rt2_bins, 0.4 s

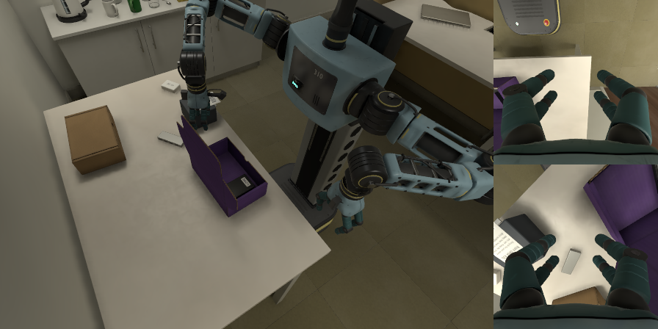R 427 -167 939, 0 1 -100, 55 83 1, 54, tips 19 -36 131, 19 35 131, -19 35 131, -19 -35 131. L 295 359 965, 0 -1 -100, 4 100 -1, 59, tips 18 38 131, 19 -38 131, -19 -38 131, -19 38 131. Base. Camera 680 494 1618, -34 -49 -80, -85 53 3

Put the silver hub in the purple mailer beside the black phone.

0 183 86 128 128 127 79 130 128 128 128 128 128 128 128 128 128 128 128 128 128 128 128 128 128 128 119 128 128 128 128 128 128 128 128 128 128 128 128 128 128 128
